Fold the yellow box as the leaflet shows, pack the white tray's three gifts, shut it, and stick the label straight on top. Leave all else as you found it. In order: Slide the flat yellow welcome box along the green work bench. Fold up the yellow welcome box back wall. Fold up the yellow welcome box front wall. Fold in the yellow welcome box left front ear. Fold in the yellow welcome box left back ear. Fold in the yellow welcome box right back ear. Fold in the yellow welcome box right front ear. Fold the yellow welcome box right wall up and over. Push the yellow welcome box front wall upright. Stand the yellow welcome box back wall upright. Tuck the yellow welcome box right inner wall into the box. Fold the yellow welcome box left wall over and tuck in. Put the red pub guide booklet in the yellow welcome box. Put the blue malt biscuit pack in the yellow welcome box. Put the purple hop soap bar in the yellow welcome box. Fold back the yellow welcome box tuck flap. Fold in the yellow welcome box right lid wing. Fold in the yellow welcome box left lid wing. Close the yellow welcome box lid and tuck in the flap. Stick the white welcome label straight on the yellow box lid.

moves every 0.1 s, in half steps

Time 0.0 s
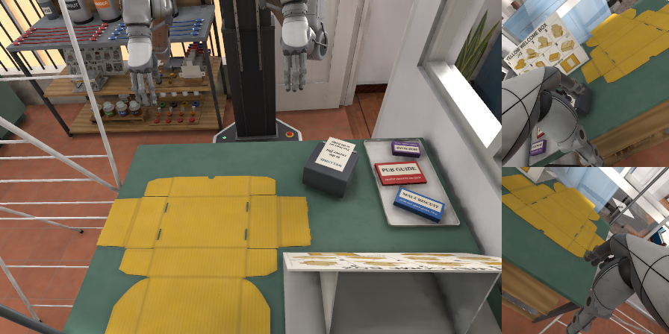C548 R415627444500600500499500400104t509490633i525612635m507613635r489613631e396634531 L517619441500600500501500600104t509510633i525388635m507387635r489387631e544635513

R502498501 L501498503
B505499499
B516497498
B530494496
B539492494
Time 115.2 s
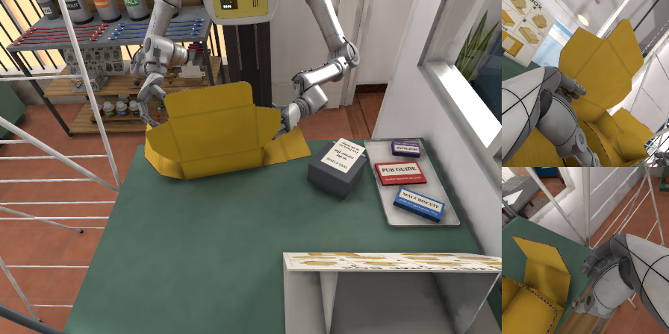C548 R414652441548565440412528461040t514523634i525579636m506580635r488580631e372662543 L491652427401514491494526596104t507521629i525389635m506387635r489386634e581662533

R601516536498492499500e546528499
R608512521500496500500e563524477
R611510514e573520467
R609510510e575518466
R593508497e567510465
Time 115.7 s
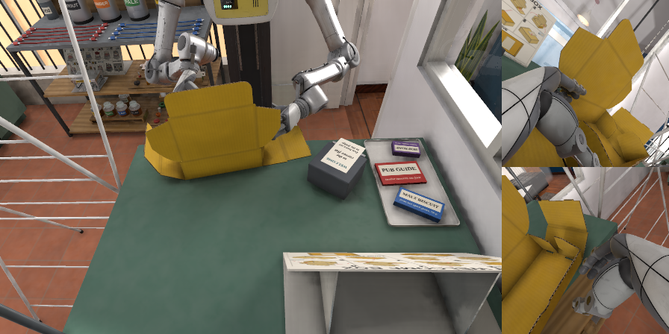C548 R441656449551564442414528456040t514523634i525579636m506580635r488580631e389668539 L491652427401514491494526596104t507521629i525389635m506387635r489386634e581662533

R573506484e554502466
R544502469e535494468
R523500462e520490473
R509498468e510490478
R504496479
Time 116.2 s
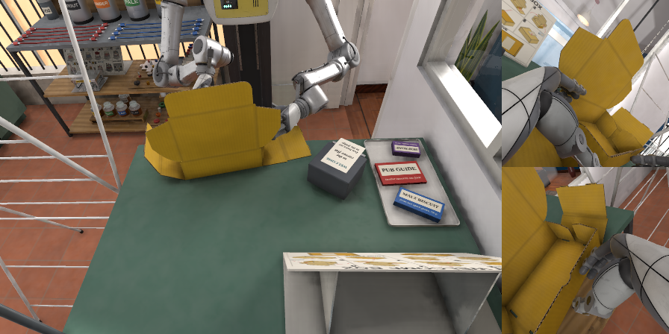C548 R455657443551564442415528456040t514523634i524578636m506580635r488580631e398667531 L491652427401514491495526596104t507521629i525389635m506387635r489386634e581662533

R501496488
Ri501501500
hold
hold
Lt500504498
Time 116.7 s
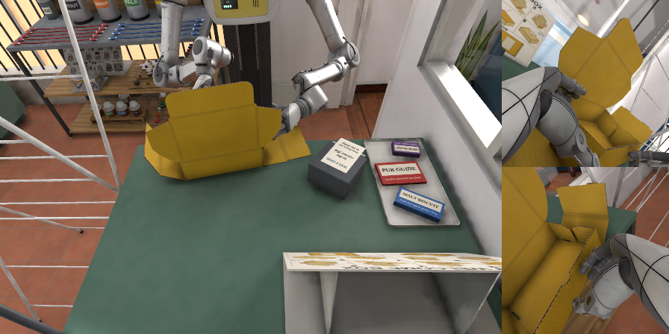C548 R455657441551564442415528456041t514522634i525579635m506580635r488580631e398666530 L491652427401514491494526596104t507521629i525389635m506387635r489386634e581662533

hold
Lt500504498
hold
hold
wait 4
L494514501509492501500
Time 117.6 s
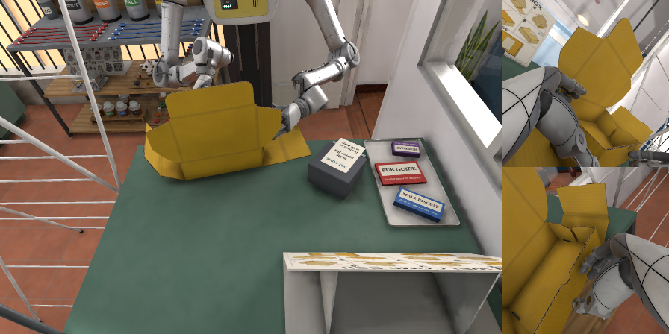C548 R455657441551564442415528456041t514522634i525579635m506580635r488580631e398666530 L491652427401514490494526596104t507526626i525389635m506387635r489386634e581662533

L490514501509484501500
L486514500509478501500
L485514497508474503500
Ri501500500 L487514498508476503500
R499500502 L489514498508482503500
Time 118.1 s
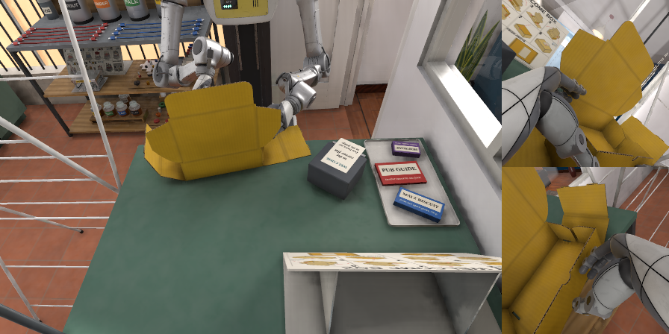C548 R455657441551564442415528456041t514522634i525579635m506580635r488580631e398666530 L488652426405513472476526593104t507526626i525389635m506387635r489386634e557676544

R488498511 L494514498508488503500
R474498521
R448500523497502501500
R428500515495504504500i499500500e442500536 Lt500499500
R412500502492504504500e432492534 L501512498509500501500t500496502
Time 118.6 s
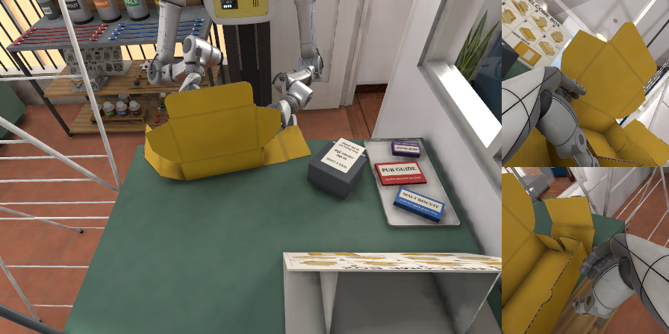C548 R443656445549563440414526457041t514522634i525579635m506580635r488580631e390667536 L487652426406513469473526593104t507526626i525389635m506387635r489386634e550677546

R404498489491506506500e435490533 L502510497t501492504
R400498484491508506500e439488534 L502508497t501490505
R400498481491508506500e441484535 L502506497
R401496475489508505500e444480530 Lt500496502r491504501
R404494467492506504500e449478519
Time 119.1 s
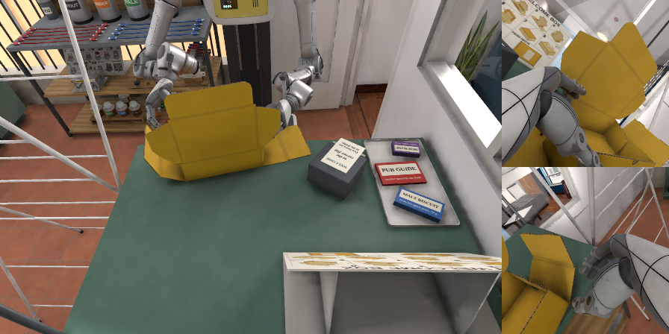C548 R419656439543560433410519460041t514522634i525579635m506580635r488580631e374663545 L487651426406514469473525593104t508519630i525389635m506387635r488388634e550677546

R408492458e453472505 L501510498
R414490452e460470495
R425488455e468470491
R439488462e475476491
R465492477e487486491
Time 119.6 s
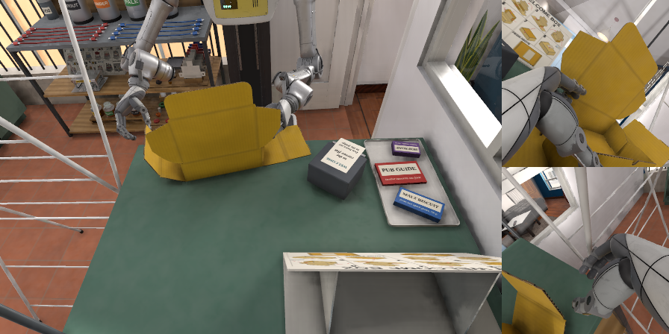C548 R396653427542559431410518460041t514522634i525579635m506580635r488580631e363656544 L487651425406514469473525593104t508520629i525389635m506387635r487388634e550677546

R488496492499502502500e496496495
hold
hold
hold
hold
R504500501
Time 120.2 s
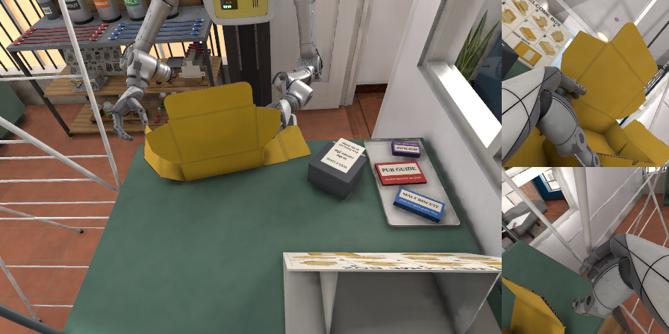C548 R395653427541559431410517461041t514522634i525579635m506580635r488580631e363655544 L487651425406514469473525593104t508519629i525389635m506387635r487388634e550677546

hold
hold
hold
Lt499507496r499492497
Lt499511494r498487496
L501510498t499511494r497486495
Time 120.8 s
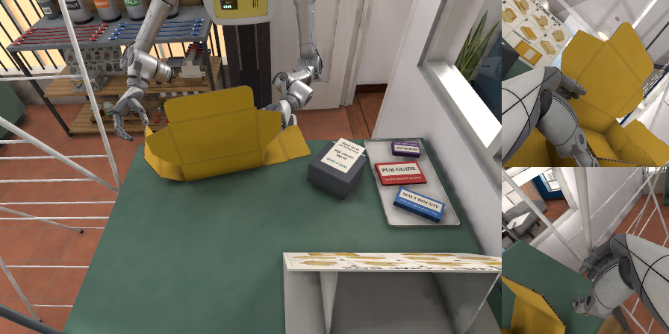C548 R396654427541559431410517461041t514522634i525579635m506580635r488580631e363655544 L487651425406514469473525593104t507526626i525389635m506387635r490380631e549678546

Lt499507496r492492497
Lr489503502
Lt500499500r489508504
Lt500496502
Lt501494504r491504502
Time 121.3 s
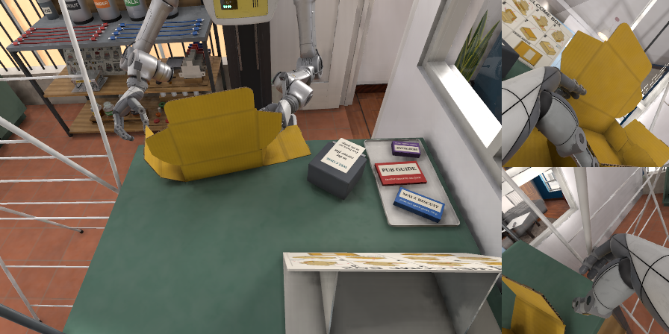C548 R396653427541559431410517461041t514522634i525579635m506580635r488580631e363655544 L487651425406514468472525593104t506531623i525389635m506387635r488377631e549678546

Lr491500500
Lt501498501
hold
hold
hold
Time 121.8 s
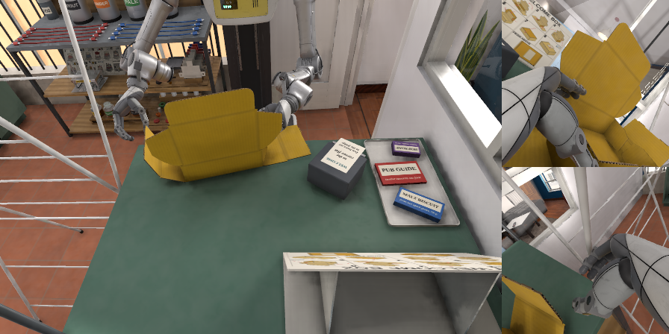C548 R396654427541559431410517461041t514522634i525579635m506580635r488580631e363655544 L487651425406514468472525593104t507527625i525389635m506387635r488374629e549678546

R509498487496502502500 Lt500501499
R513496470492504504500
R518494454492504504500 Lt500502499
R523492448 Lt499504498
R527494446502494497500e519482450
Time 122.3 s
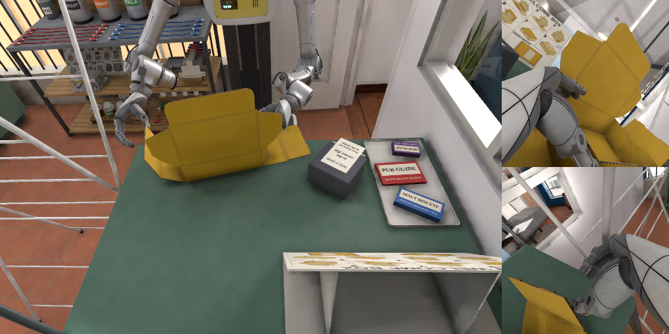C548 R400653416539557428409514462041t514522634i525579635m506580635r488580631e369656537 L487651425406514468472525593104t506529624i525389635m506387635r488374629e549678546

R528492447506488492500e512474450
R532488452507488493500e513474448
R539484459511492495500e519476446
R545478472511494498500e524474446
R550472486513496499500e525476452
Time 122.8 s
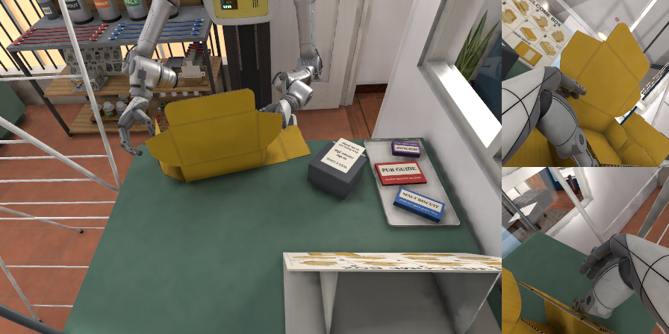C548 R409650406547560436413521456041t514523634i525579635m506580635r488580631e373649524 L487651425406514468472525593104t506530624i525389635m506387635r488374629e549678546

R554476498513496499500e526480457
R557482504513496499500
R560490507511494498500
R565498507511492495500t500499500
R562508508
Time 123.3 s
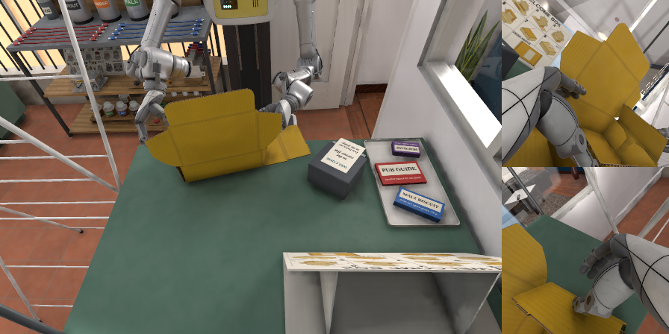C548 R424646408551566445415528455040t514523634i525579635m506580635r488580631e381647515 L487651425406514468472525593104t506530624i525389635m506387635r488374629e549677546

R556512506t500498500e528508490
R536510504500498500500
hold
Rt499497500
hold
Rt499496500
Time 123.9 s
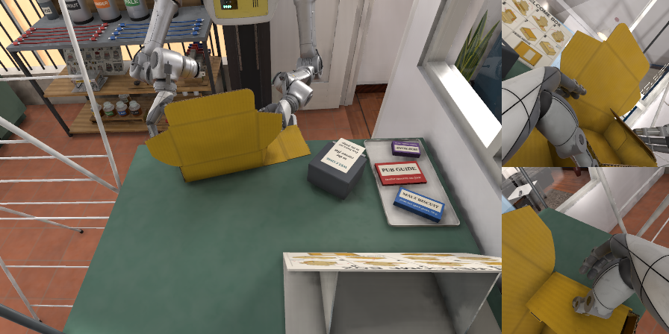C548 R432648409553566446416529454040t514523634i525579635m506580635r488580631e384648514 L487651425406514468472525593104t506530624i525389635m506387635r488374629e549677546

Lt501494503
hold
Lt500496502
Lt500500501
Lt500501500
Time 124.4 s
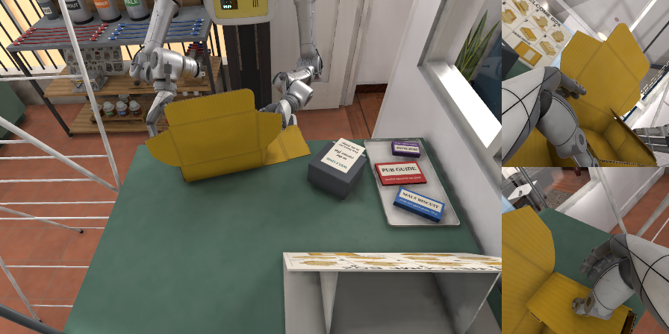C548 R432648409553566446416529454041t514522634i525579635m506580635r488580631e384648514 L487651425406514468472525593104t507526626i525389635m506387635r488374629e550677546

Rt500498501 Lr491502501
hold
hold
hold
R508508498503500499500 L500512500
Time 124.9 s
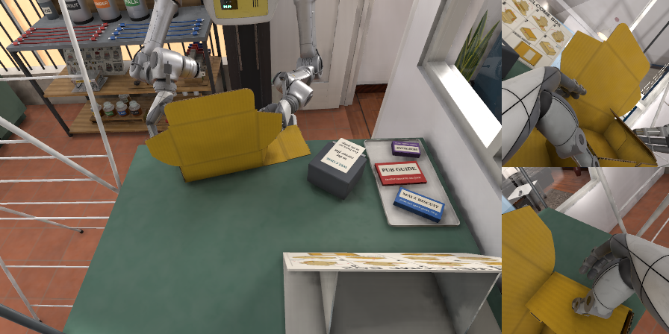C548 R432648409553566446416529453042t514522634i525579635m506580635r488580631e384648514 L487651425406514468472525593104t507526626i525389635m506387635r488374629e549677546

R514516497504500501500t500499500
R515522496503500502500 L500512500
R511524495503500502500
R507526497505502503500
R504524498505502503500
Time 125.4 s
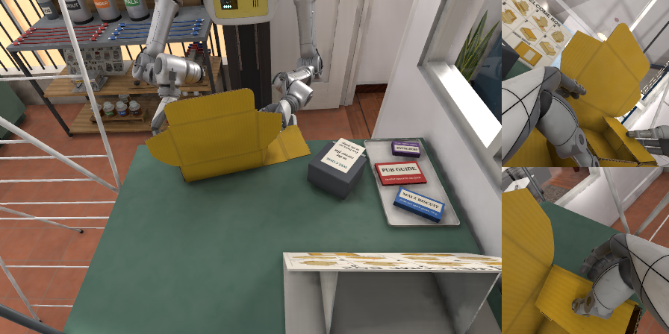C548 R434654408552568449416530455043t514521634i525579635m506580635r488580631e387649514 L487651425406514468472525593104t507526626i525389635m506387635r488373629e550677546

R502522497506504506500t500501500 Lt500499500
R499520497506506509500 Lt500498501
R498518496508506510500t500502500 Lt500498501
R497516498507504507500 Lt500498501
R498510499505502503500t500503500
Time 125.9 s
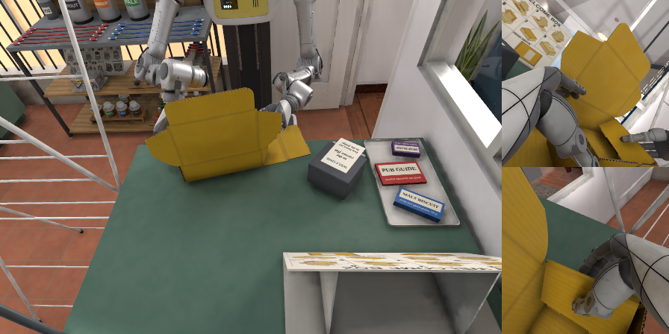C548 R434659407546574451413528460042t514521634i525579635m506580635r488580631e390648512 L487651426406514468472525593104t507525627i525389635m506387635r488373629e550678546

hold
hold
R501506498500504507500i500498500m500499500r500498500
R501508498501508513500t500501500i500495500m500496500r500495500e511492488
R502510497502510516500i500495500e512490486
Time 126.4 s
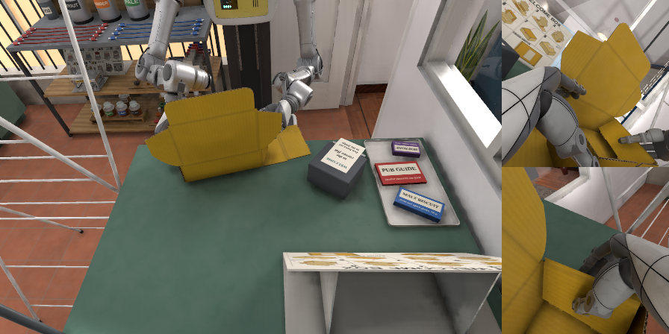C548 R434660407541577451410524463040t514521634i525577635m506578635r488578631e391648510 L487651426406514468472525593104t507524627i525389635m506387635r488373629e550678546

R501510496500510514500i500495500m500496501r500495500 Lr491502501
R499510497501510513500i500495500m500496500r500495500
R501508498501508513500i500495500m500495500r500495500
R499508497501508513500i500495500m500495500r500495500
R501508498499508512500i500495500m500495500r500495500
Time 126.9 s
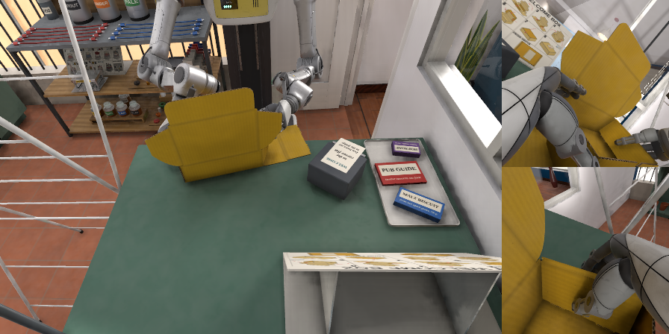C548 R433663406528581449406514470034t513520635i525569635m506571635r488570631e395646508 L487651426406514468472525593104t507524627i525389635m506387635r488373629e549678546

R499506497499506509500i500495500m500495500r500495500
R499506497500504507500i500495500m500495500r500495500
R498504499i500494500m500495500r500495500
Ri500500499m500495500r500495500
Rm500495500r501500500
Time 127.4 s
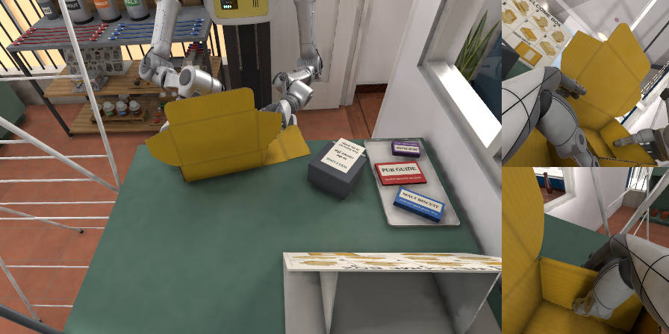C548 R433664406522582448404509474027t513520635i525563636m506563636r488562632e397646507 L487651426406514468472525593104t507524627i525389635m506387635r488373629e549678546

R500500500501500498500t501511499i499494499m500498499r500499499
R498500499502500489500t502524495i498487497m500496497r500497499
R496498499504500479500t504535489i497481493m500492495r500495498
R496498499504500472500t503533488i497480491m500490495r500494498
R496496499504500472500t503534488i497479491m499489495
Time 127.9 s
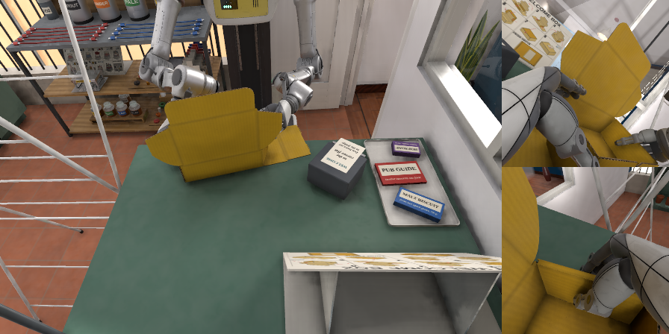C548 R432664406532580450406522474016t515528634i526559635m507561634r489562631e396647508 L487651425406514468472525593104t507524627i525389635m506387635r488373629e549678546

R496496499504500476500t503533489i496481492m499489496
R497496501503500481500t502531489i498482492m499490496r500495498e492498502
R500498500503500488500t501526490i499483492m500490496r500498499 Lr492502501
R502496501501500496500t501527490i495485493 Lt500498501
R505496503497500508500t501527490i498483493
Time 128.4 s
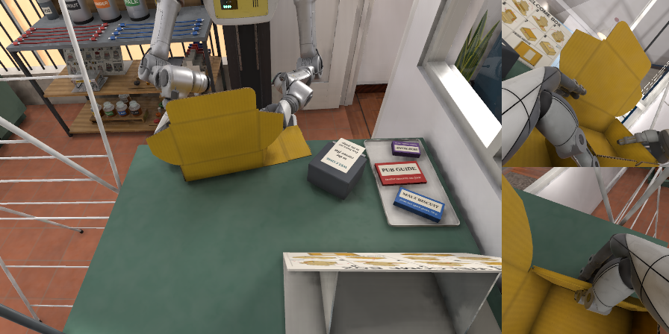C548 R432663405542577452409534475006t516534633i525554634m507558634r489560630e395647509 L487652425406514468472525593104t507524627i525389635m506387635r488372628e549677546

R508498503497498519500t500527490i496485493r500497499 Lt500498501
R511500502496498524500t500528489
R511502502495498526500t500527489i495484492m498491496
R511502502494498523500t500526489
R509500501495498518500t499526490
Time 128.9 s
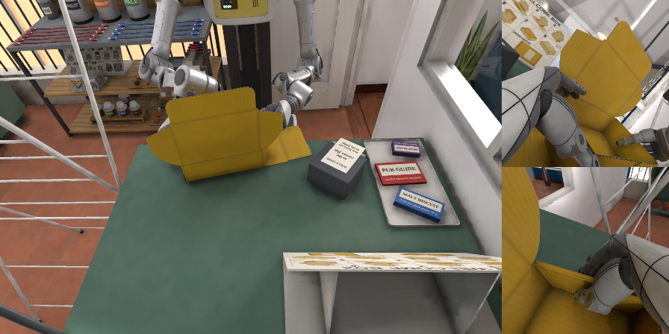C548 R432663406525582448404514474004t516535633i527555635m506556634r489557630e397646507 L487652425406514468473525593104t507523628i525389635m506387635r488372628e550677546

R506500502498498511500t499526490r500498500
R506500502t499525490m501493496r500499500
Rt499525490
Rt499526490i493482491r500498500
Rt498525490
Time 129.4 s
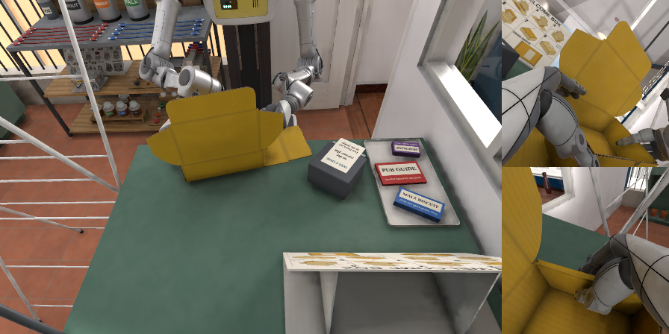C548 R432663406522582448404509474004t516535633i526555635m507556634r489556630e397646507 L487652425406514468472525593104t507523628i525389635m506387635r488372628e550677546

Rt498524491i494484492
Rt496518494i496487494m499495498 Lr494502501
Rt496513496i496489495m499496498
R506502502499498504500t495511497i496491496m499497499r500499500
R506506502499498509500t494509497i498491496m500498499
R506506502498500511500t494507498i498492497
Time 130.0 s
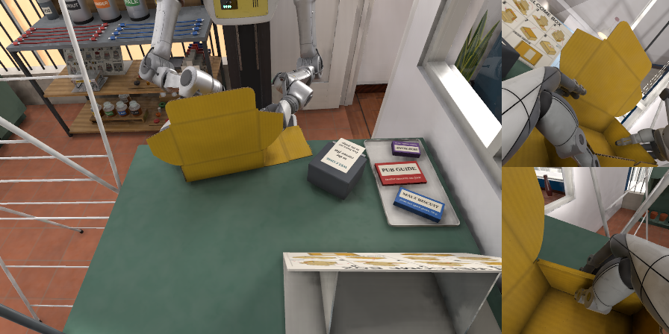C548 R433664406520583447404506474005t516535633i525556635m506556635r489556630e397646507 L487652425406514469473525593104t507523628i525389635m506387635r489372628e550677546

R506508502499500512500t494507498
R506510502499498509500t494506498m500499499
R506510502499498504500t495506498
Rt495505499i498492497m500499500
R504510501t495505499
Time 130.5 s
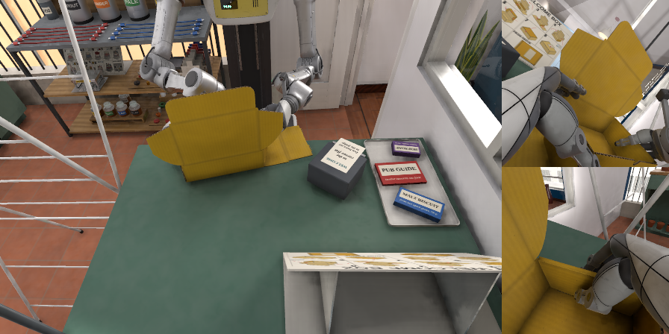C548 R433664406515583446404500474006t516534633i525556635m507557635r489556630e398646507 L487652426406514468472525593104t507522628i525389635m506387635r489372628e549677546

Rt495505499m500499500 Lr496501501
Rt495505498
Rt495505498
Rt495505498
R502498501500500500500t495505499r500499499 L502500501500500500500
Rt495505499i498491496 Lr497501500
Rt496507498i498490496m499497499r500501501 L500500500
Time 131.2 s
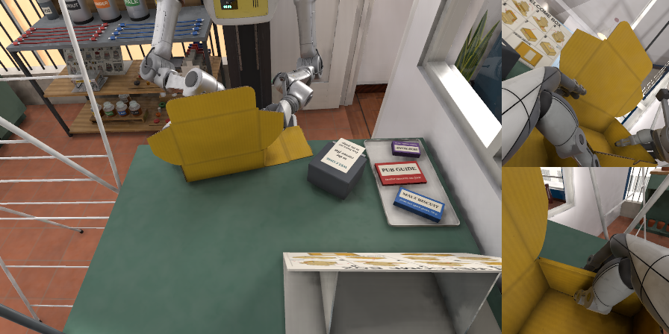C548 R433664406515583446404500474006t516533633i525556635m507556635r489555630e398646507 L488652425406514468472526593104t507522628i525389635m506387635r489372628e550678546

R501500503t496508498i498490497r500502501 Lr498500500
Rt496509498i497490497
Rt496509498r500499500
Rt496509498r501500500
Rt496509498
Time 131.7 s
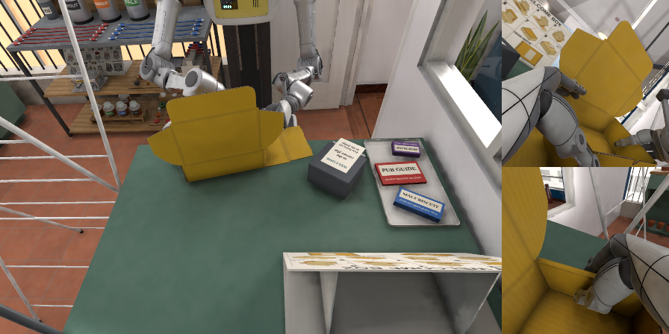C548 R433664406515583446403500474006t516533634i525555636m506555634r489556631e398646507 L488652425406514468472525593104t507522628i525389635m506387635r490372628e549678546

R501506503t496509498 L500506500503500502500
R501508503t496509497r499500500 L500510500506500502500
R501508503501500503500t496509497
R501508503t496509498 Lr497501501
Rt496509498 Lr496501501
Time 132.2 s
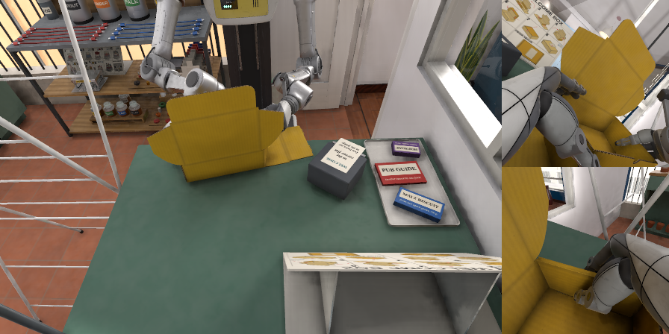C548 R433664406514583445403499474005t516533634i525555636m506555634r488556631e398646507 L488652425406514468472524593104t507522628i525389635m507387635r493371627e549678547

Rt496509498
Rt496509497 L497504501
Rt496509498 L492498497514502504500e491498489
Rt496508498 L487490494527502506500r497501501e483494482
Rt496508498 L482484491534500506500e480492472
Rt496509498i497490496 L482480491534500506500e486488467
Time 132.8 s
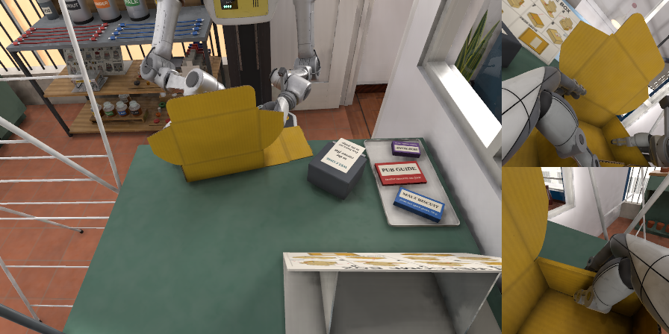C548 R433664406514583445403499474005t516533634i525555636m506555634r488556631e398646507 L485649424406516471472507596104t507522628i525389635m507388635r494372628e546677544

Rt496509498 L487470491526500505500r496500500e503486463
Rt496509498 L496460495517500504500e519484464
Rt496509497 L504452501504500501500e535484468
Rt496509497 L511454505496502499500e544484477
Rt496509497m501499500 L510470507e533488486
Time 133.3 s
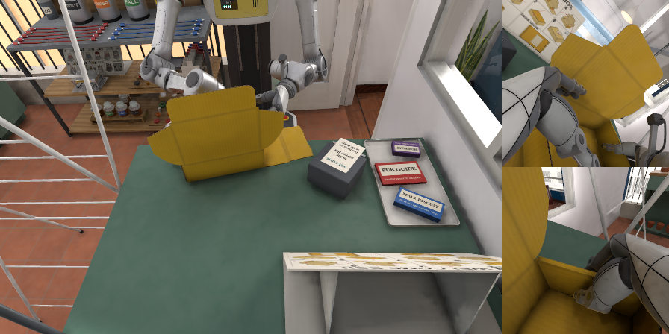C548 R433664406514583445403499474005t516533634i524555636m506555634r488556631e398646507 L485640424405517472472499596104t507522628i525389635m506387635r490372628e552673536

Rt496509498 L505488503e513494494
Rt496509498 Le502498497
Rt496509498
Rt497507498i499492497 L504494501501500498500t502484505i501500500m500502500r499516503
R501502503t499502499i500497499m500499500 L526468501516502491500t503480505i500503500m500505500r499520503
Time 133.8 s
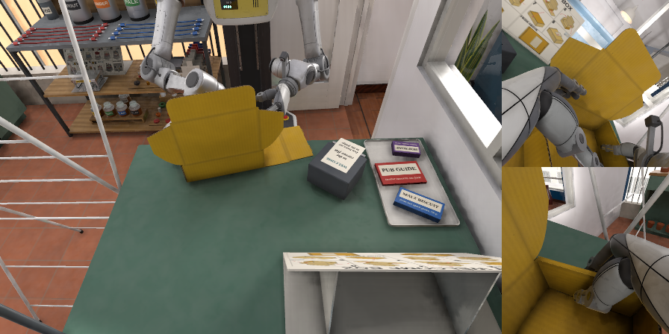C548 R433664406514583446403499474006t516533634i524555636m507555635r488556631e398646507 L486638424405518473472498596104t508513631i525390636m506389635r490382630e554673536

R501498503t500499500i500501500m500501500 L549442502528504483500t503481504i500506500m500508500r499519502
R501494503r500501500 L559440508534498477500t502487501i500507499m500510500r499512501
R501488503t500499500i499501500m500501500r500502500 L555456515535490476500t502489501i500505499m500511500r500511500e552448441
R499472502m500502500 L548478522533480476500t502490500i500506499m500511500r500510500e532460456
R499454502t500497500i499503500m500503500r500504500 L541496525528472476500t501491500i500508500m500510500r500510500
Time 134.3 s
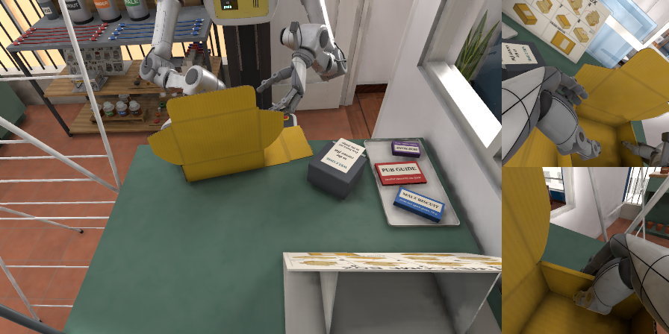C548 R433661406514583446404499474010t515531634i524557636m507557635r488558631e398646506 L501629427414542473460476589071t512491634i525402636m506405635r489404631e567662522

R498438506t499495500i500509500m500509500r500509500 L538512530524464475500t501492500i500510500m500510500r500510500
R501430510500496500500t499492500i501514500m500514501r500510500e492474483 L534526535521460476500t501492500i500510500m500510500r500511500
R504446508502476508500t499492500i501515500m500514501r500511500e469474492 L528538540517456478500t502491500i500510500m500511500r500511500
R508470506502456516500t499496500i501510499r500509501e450480503 L525546545513452477500t500497500i500510500m500505500r500505500
R512486503501446520500t500499500e444482508 L521554548507450478500t500498500i500505500m500504500r500504500
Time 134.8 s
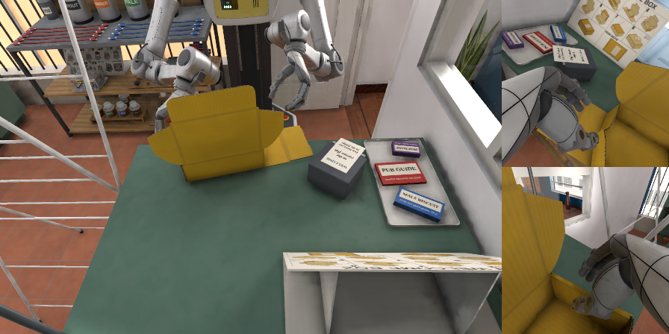C548 R434649407519585450412492454036t514522634i525574635m507574636r488574631e392640504 L511639436439563451425475561046t513481634i525418636m506419635r489418631e563663523

R513490502503444521500t500502500 L518560548502450482500t500498500i500504500
R515490503504444519500t500503500 L517564550496450485500t500497500e476534547
R515490503502444518500 L516568549489450488500t501487498i500508499m500504499e481534554
R517492504502444518500t500503500 L512568547481454489500t500499500i500501500m500501500e476540568
R516494501502444518500r500501500 L513568542474458492500m500499500e464548587
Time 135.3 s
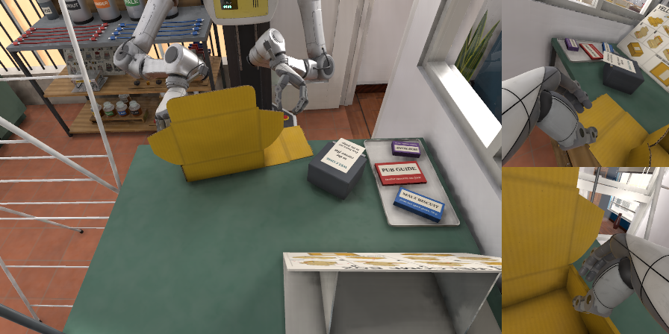C548 R439647408524590464448480417033t514525634i525575635m507574636r488575632e379634506 L517655447474561425404488524035t515474634i525423635m506422635r489420631e557672536

R518494502502444518500 L512564537466464494500
R517496504502446518500 L513560530456468497500
R518496502502446518500 L517554521447476501500i500499500e500524587
R519498503502446518500 L517550511444484501500e506518574
R517498504502446518500 L509562504463494502500e512508544
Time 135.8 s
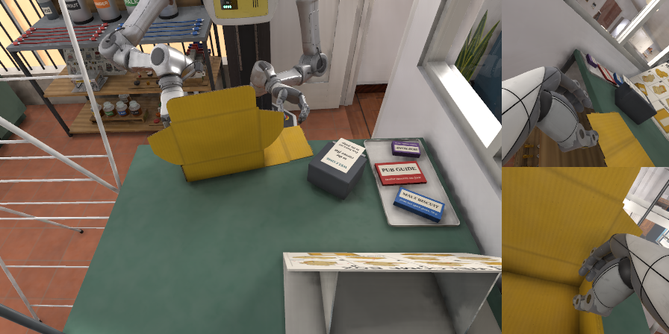C548 R443647409522595477497477403032t515526634i525575635m507574636r488576632e370624506 L522668452495525403400495504041t514478634i525421636m506421635r489420631e555680558

R518500502503446517500 L504572498484500502500e511502519
R518500502503448517500 L502550497497500501500
R519500503503448517500
R519498503503448517500
R519498503503448517500
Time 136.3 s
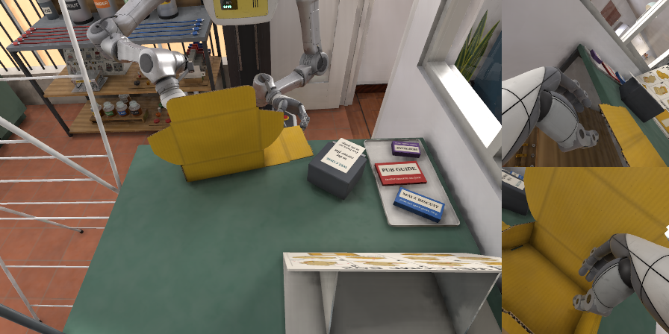C548 R448648410514598489546483413032t515526634i525575635m507574636r488576632e367610502 L522677451495522403400495504041t514478634i525421636m506421635r489420631e556680560

R521500504503448517500 L502500501
R522500503503448517500
R522500503503450517500
R522498503503450517500
R525498502503450517500
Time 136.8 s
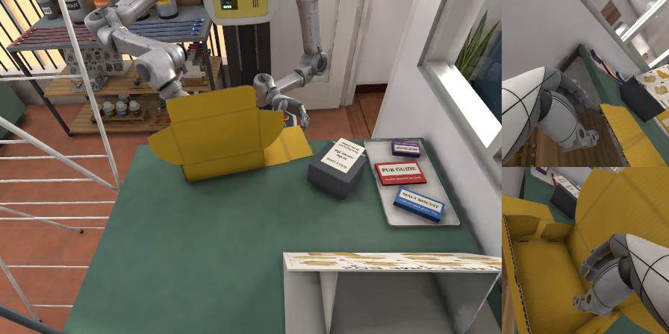C548 R453648411502600495582496443032t515526634i525575635m507574636r488576632e373599495 L522677451495522403400494504041t514478634i525421636m506421635r489420631e556680561

R525500502504452515500
R518520502503470509500
R508542503501488503500e523518491
R499570502e512530501
R499580502e512540503
